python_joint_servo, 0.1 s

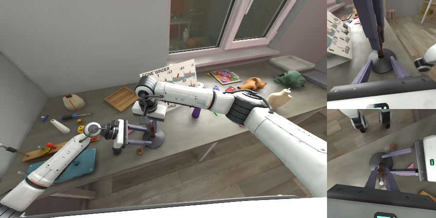R joints 71 6 -81 85 -110 95 -86, 433 33 876, 1 0 -100, 30 95 1, 27. L joints 15 36 -33 98 -95 59 -63, 429 64 810, 13 -81 -58, -99 -16 0, 67. Torso joints 386. Base. Camera 147 -5 1352, 66 -4 -75, -6 -100 0
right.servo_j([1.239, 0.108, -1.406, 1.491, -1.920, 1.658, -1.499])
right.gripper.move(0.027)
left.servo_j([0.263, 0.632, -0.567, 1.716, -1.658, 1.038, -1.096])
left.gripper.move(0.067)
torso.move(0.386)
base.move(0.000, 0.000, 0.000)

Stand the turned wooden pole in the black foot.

right.servo_j([1.211, 0.099, -1.376, 1.487, -1.954, 1.686, -1.081])
right.gripper.move(0.000)
left.servo_j([0.262, 0.627, -0.577, 1.710, -1.673, 1.035, -1.091])
